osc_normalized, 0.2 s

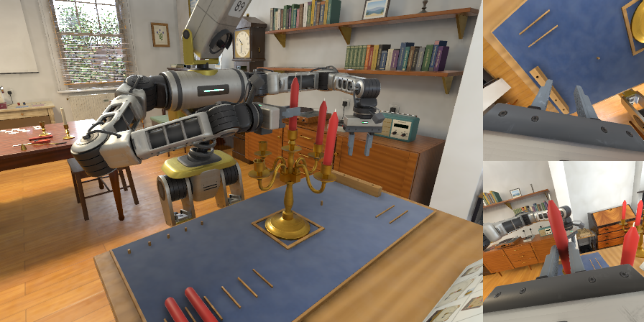R 419 58 1187, -2 100 0, 100 2 0, 19. L 425 377 1014, 0 0 -100, -66 -75 0, 43. Base. Camera 941 -453 1316, -78 52 -35, 56 83 -1

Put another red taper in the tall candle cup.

[0.000, 0.000, -0.033, 0.000, 0.000, 0.000, 0.71, 0.000, 0.000, 0.000, 0.000, 0.000, 0.000, 0.23, 0.000, 0.000, 0.000]
